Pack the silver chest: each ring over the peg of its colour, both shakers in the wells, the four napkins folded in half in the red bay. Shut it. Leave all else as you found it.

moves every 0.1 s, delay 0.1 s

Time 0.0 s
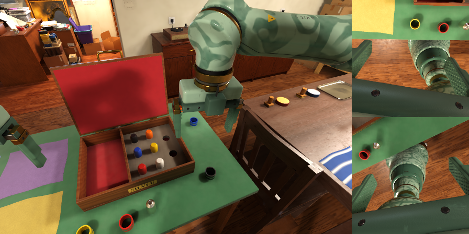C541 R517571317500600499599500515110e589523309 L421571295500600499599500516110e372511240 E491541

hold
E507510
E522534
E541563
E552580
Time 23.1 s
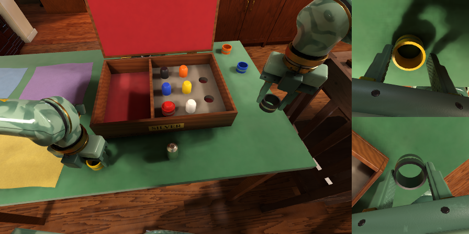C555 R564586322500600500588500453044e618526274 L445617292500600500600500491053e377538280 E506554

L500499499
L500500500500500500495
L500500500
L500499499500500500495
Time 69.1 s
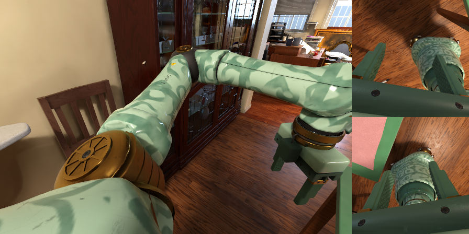C532 R586581200500600500497500400054e583527128 L563581308500600500507500400072e504527354 E574531

B505556415
B504556415
B504556415
B504556416
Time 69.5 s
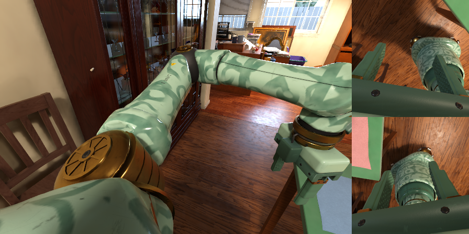C532 R586581200500600500497500400054e583527129 L563581308500600500507500400072e504527354 E574531

B505554419
B504552422
B504550424
B503549426
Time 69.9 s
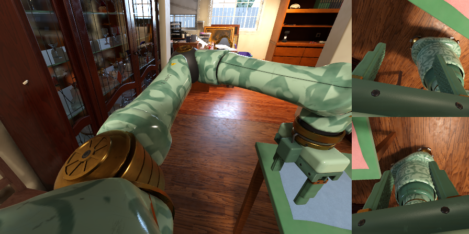C532 R586581200500600500497500400054e583527128 L563581308500600500507500400072e504527354 E574531

B503546431
B503543436
B503540440
B502536445
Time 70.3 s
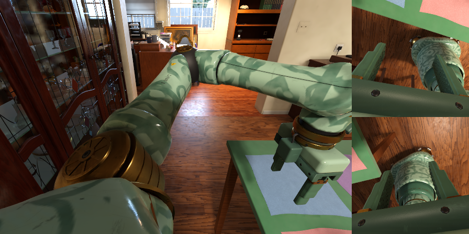C532 R586581200500600500497500400054e582527128 L563581308500600500507500400072e505527355 E574531

B501533451
B501529457
B501525462
B501521468
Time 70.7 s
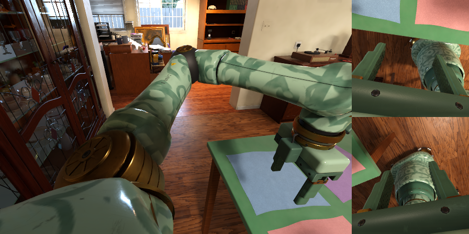C532 R586581200500600500497500400054e581527128 L563581308500600500507500400072e506527355 E574531

B500517475
B500512482
B500507489
hold
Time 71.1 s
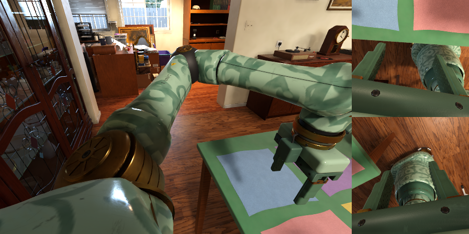C532 R586581200500600500497500400054e580527128 L563581308500600500507500400072e507527356 E574531

B500504500
B500509500
B500515500
B500522500
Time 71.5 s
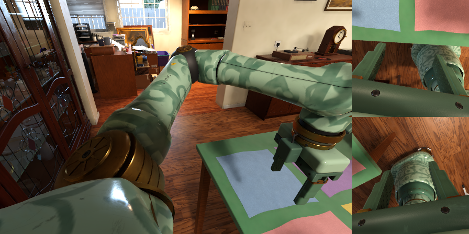C532 R586581201500600500497500400054e579527128 L563581308500600501507501400072e508527356 E574531

B500528500
B500534500
B500540500
B500545500
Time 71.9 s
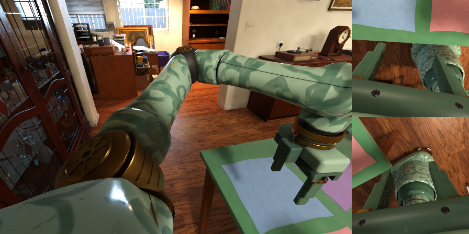C532 R586581201500600500497500400054e580527126 L563581308500600501507501400072e508527354 E574531

B500549500
B500553500
B500556500
B500559500
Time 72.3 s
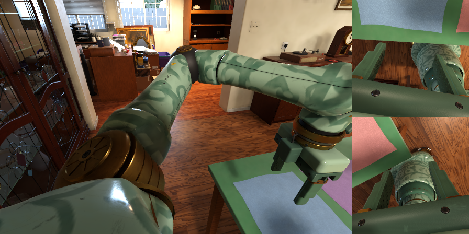C532 R586581200500600500497500400054e580527125 L563581308500600500507500400072e509527353 E574531

B500562500
B500563500
B500564500
B500564499
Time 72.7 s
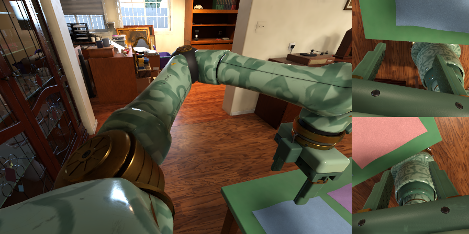C532 R586581200500600500497500400054e580527125 L563581308500600500507500400072e509527353 E574531

B500564499
B500563500
B500562500
B500559500
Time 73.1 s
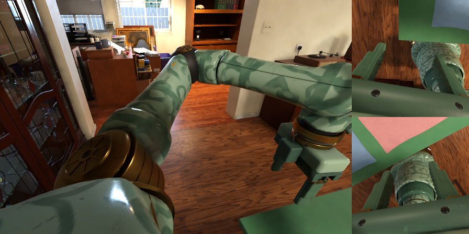C532 R586581200500600500497500400054e580527125 L563581308500600500507500400072e509527353 E574531

B500556500
B500552500
B500548500
B500544500
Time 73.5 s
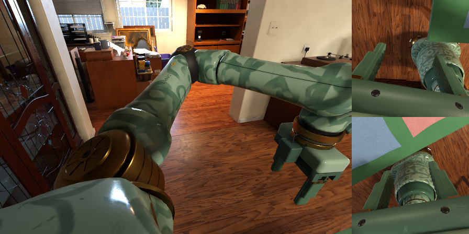C532 R586581200500600500497500400054e580527125 L563581308500600500507500400072e508527353 E574531

B500539500
B500533500
B500527500
B500521500
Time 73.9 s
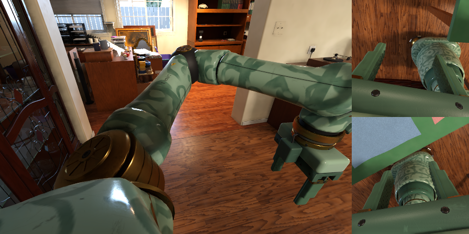C532 R586581200500600500497500400054e580527126 L563581307500600500507500400072e508527354 E574531

B500514500
B500508500
hold
hold
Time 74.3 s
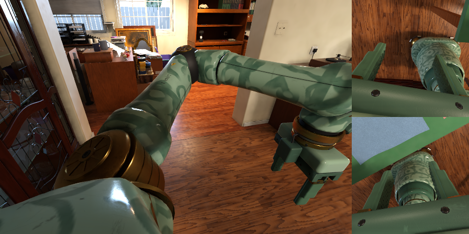C532 R586581200500600500497500400054e579527128 L563581308500600500507500400072e508527356 E574531

hold
hold
hold
E495501
E477501
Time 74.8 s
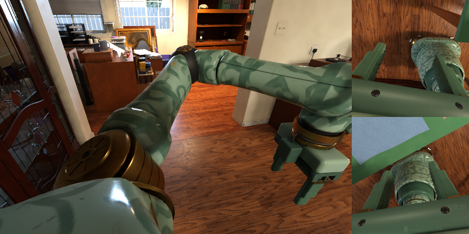C532 R586581201500600500497500400054e579527128 L563581308500600500508500400072e508527356 E574531

E448503
E415505
E385506
E362507
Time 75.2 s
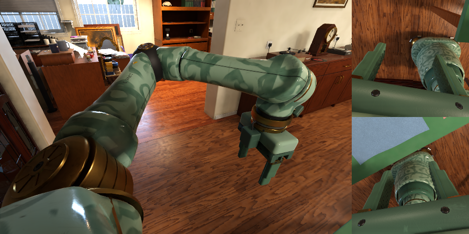C532 R589581221500600500520500402054e600527149 L542580320500600500531500405072e477527354 E561532

E350508
E348508
E357508
E376507
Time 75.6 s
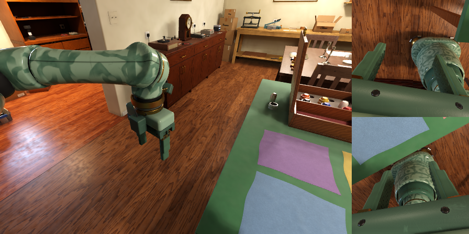C534 R576580275500600500574500433054e627526223 L479579326500600500581500441072e407526315 E525534

E403505
E438503
hold
hold
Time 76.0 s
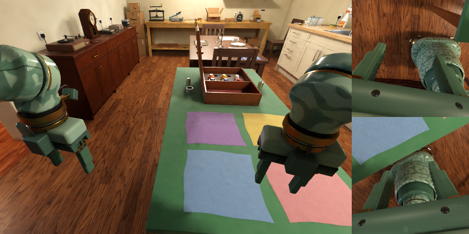C536 R551579301500600500595500468054e618526273 L442579310500600500598500478072e380526272 E501535

hold
hold
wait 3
B500502498
B500505493
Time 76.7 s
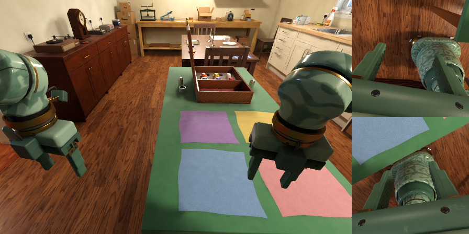C536 R549579302500600500595500470054e617526276 L440579308500600500598500480072e378526268 E500535

B500510487
B500516480
B500521473
B500526467
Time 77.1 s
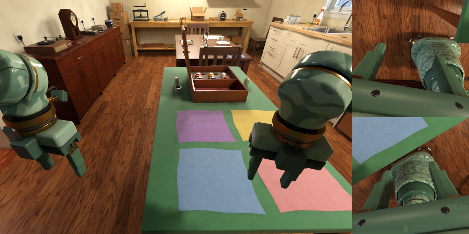C536 R549579302500600500595500470054e617526278 L440579308500600500598500480072e379526267 E500535

B500530462
B500534456
B500539451
B501543446
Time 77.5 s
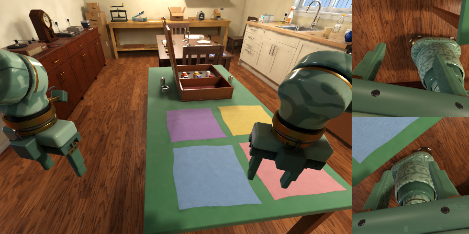C536 R549579302500600500595500470054e618526279 L440579308500600500598500480072e379526266 E500535

B502546441
B502550436
B501553432
B502556428
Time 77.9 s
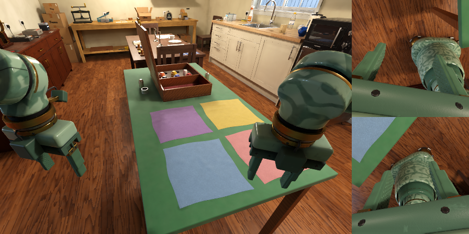C536 R549579302500600500595500470054e618526279 L440579308500600500598500480072e379526265 E500535

B502558426
B503560423
B503562421
B503564419
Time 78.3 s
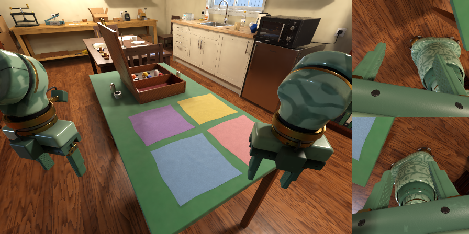C536 R549579302500600500595500470054e618526280 L440579308500600500598500480072e380526265 E500535

B503565418
B503565417
B503565417
B503564418
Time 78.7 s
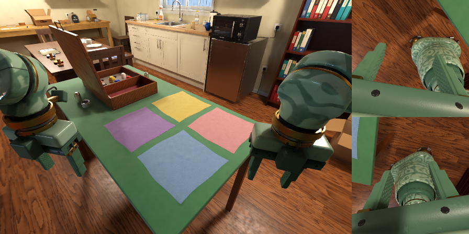C536 R549579302500600500595500470054e618526280 L440579308500600500598500480072e380526265 E500535

B503564418
B503563419
B503561421
B502560424
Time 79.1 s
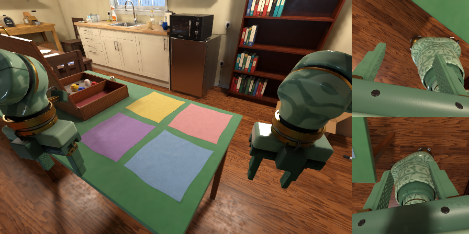C536 R549579302500600500595500470054e618526280 L440579308500600500598500480072e380526265 E500535

B502558427
B502555430
B502551434
B501548438
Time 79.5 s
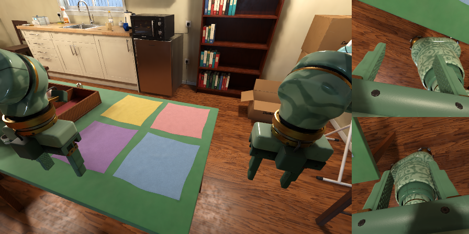C536 R549579302500600500595500470054e618526279 L440579308500600500598500480072e380526266 E500535

B501545443
B501542448
B501538452
B500533458
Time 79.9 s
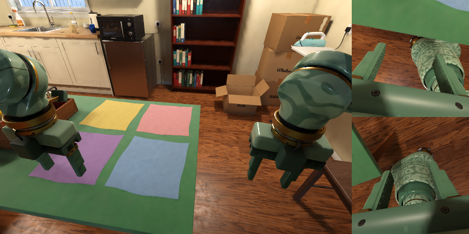C536 R549579302500600500595500470054e618526279 L440579308500600500598500480072e380526266 E500535

B500528464
B500523470
B500519476
B500514482
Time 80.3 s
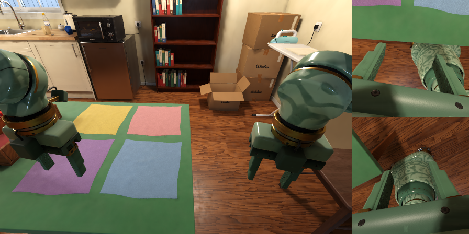C536 R549579302500600500595500470054e618526277 L440579308500600500598500480072e379526267 E500535

B500509489
B500504495
B500502499
B499505500
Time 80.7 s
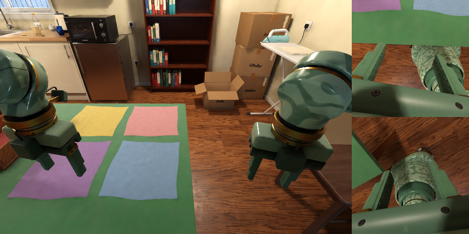C536 R549579302500600500595500470054e617526276 L440579308500600500598500480072e379526268 E500535

B498509500
B498514500
B498518500
B497522500
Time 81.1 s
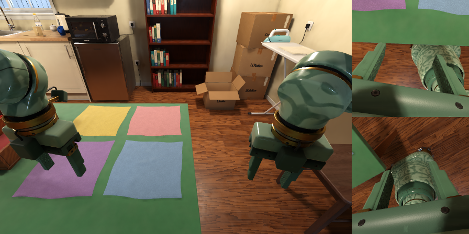C536 R549579302500600500595500470054e618526277 L440579308500600500598500480072e379526269 E500535

B496525500
B496529500
B496533499
B495537499
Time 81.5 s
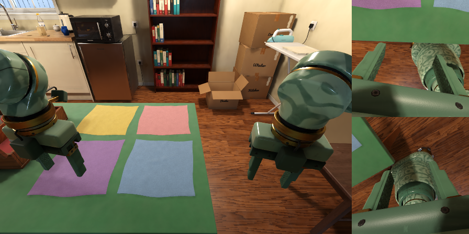C536 R549579302500600500595500470054e619526277 L440579308500600500598500480072e380526269 E500535

B494540500
B494543500
B494546500
B493548499
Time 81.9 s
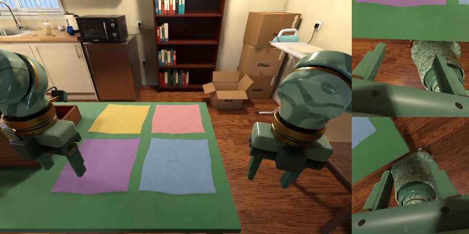C536 R549579302500600500595500470054e620526277 L440579308500600500598500480072e381526269 E500535

B493550499
B493553500
B492556500
B492557500
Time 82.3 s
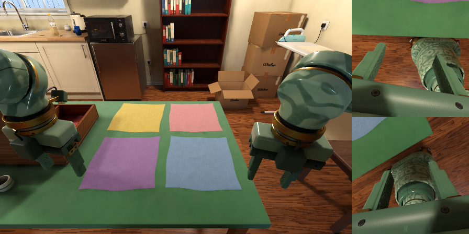C536 R549579302500600500595500470054e620526277 L440579308500600500598500480072e381526269 E500535

B492558499
B492560499
B491561499
B491562500
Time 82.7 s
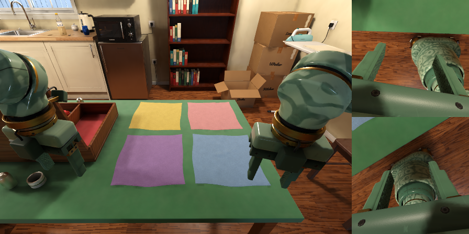C536 R549579302500600500595500470054e620526277 L440579308500600500598500480072e382526269 E500535

B491562500
B492562499
B492562499
B491562500
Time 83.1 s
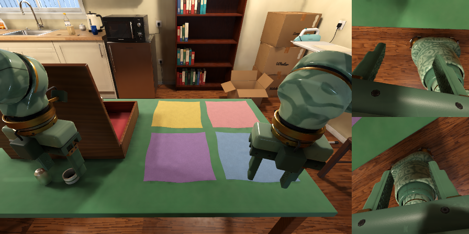C536 R549579302500600500595500470054e621526277 L440579308500600500598500480072e382526269 E500535

B491561500
B492560499
B492559499
B492557500
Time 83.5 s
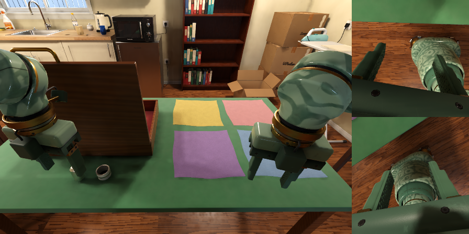C536 R549579302500600500595500470054e620526277 L440579308500600500598500480072e382526269 E500535

B492555500
B493554499
B493552499
B493549500
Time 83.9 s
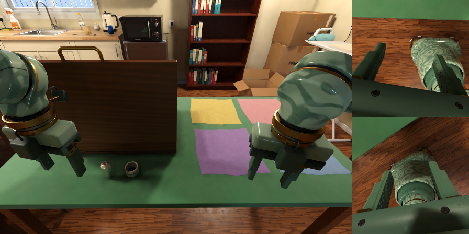C536 R549579302500600500595500470054e620526277 L440579308500600500598500480072e381526269 E500535

B493546500
B494543500
B495540499
B495537500
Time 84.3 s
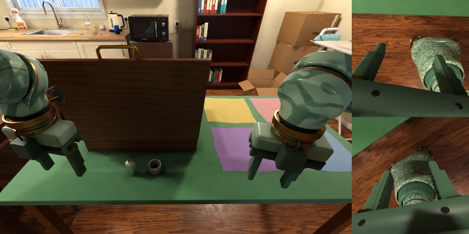C536 R549579302500600500595500470054e620526277 L440579308500600500598500480072e381526269 E500535

B495533500
B496530500
B496526499
B497522500
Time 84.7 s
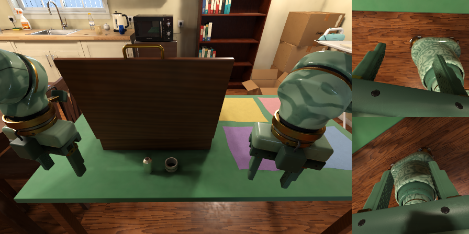C536 R549579302500600500595500470054e619526277 L440579308500600500598500480072e380526269 E500535

B498518500
B498514500
B498510500
B499506500
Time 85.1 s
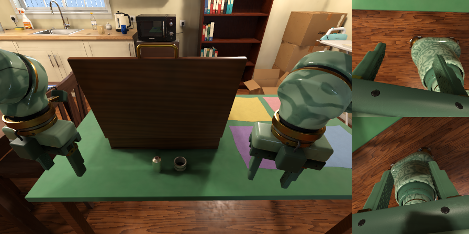C536 R549579302500600500595500470054e618526276 L440579308500600500598500480072e379526268 E500535

hold
hold
hold
hold
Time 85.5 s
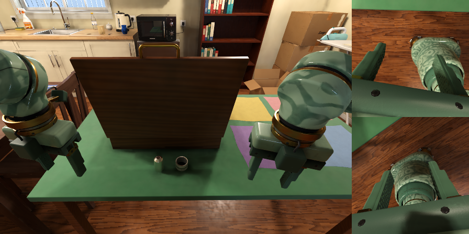C536 R549579302500600500595500470054e617526276 L440579308500600500598500480072e378526268 E500535

hold
hold
R495502504501499500509
R489504510
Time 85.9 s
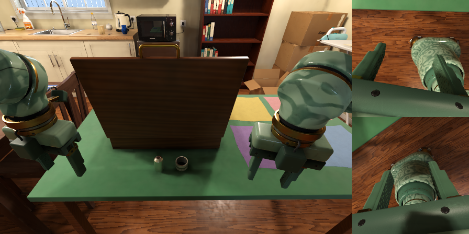C536 R549579302500600500595500470058e617526276 L440579308500600500598500480072e378526268 E500535

R482506516502498500500
R477508521503497499500
R471511527505495499500
R466513532507493499500
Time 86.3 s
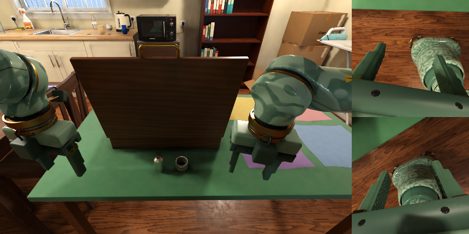C536 R541583310501600504596500474063e610526283 L440579308500600500598500480072e378526268 E500535

R464514535508492499500
R464514535509492499500
R464516534509492499500
R465517534509491499500
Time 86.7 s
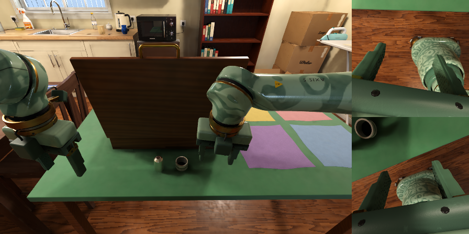C536 R525589325502599515599500485063e595528293 L440579308500600500598500480072e379526268 E500535

R466521533508492500500
R468525531508493500500
R475527524507494499500
R482525517505495500500
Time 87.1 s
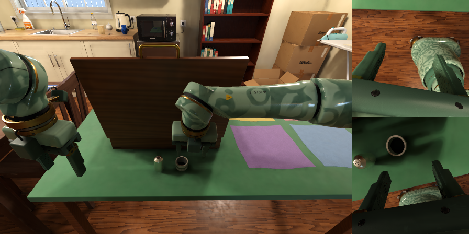C536 R511599338501597525600500496063e580533299 L440579308500600500598500480072e379526268 E500535

R488520512503497500500
R492515508502498500500
R496508504
hold
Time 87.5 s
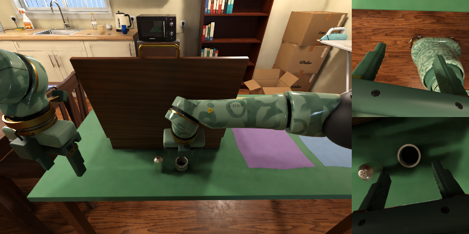C536 R506607343500596529600500500063e572539301 L440579308500600500598500480072e379526268 E500535

hold
R500499499
R499500500
R499505501
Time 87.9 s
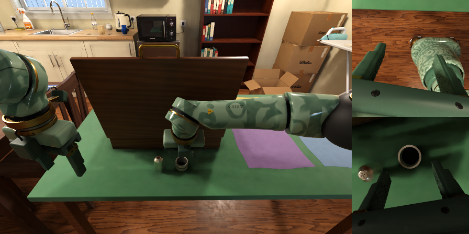C536 R506607343500596529600500500063e572539302 L440579308500600500598500480072e379526268 E500535

R499511502
R499517504501500500500
R499522506
R499525507
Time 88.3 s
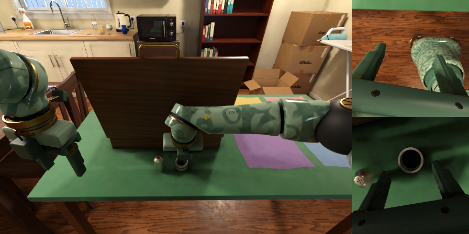C536 R505613345500595530600500500063e571542302 L440579308500600500598500480072e379526268 E500535

R500524508
R500519506
R500513503
R501507501
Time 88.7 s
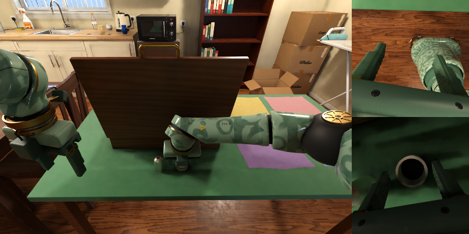C536 R505623348500596530600500500063e568549302 L440579308500600500598500480072e379526268 E500535

hold
hold
R500499500
R500499500501500500495
hold
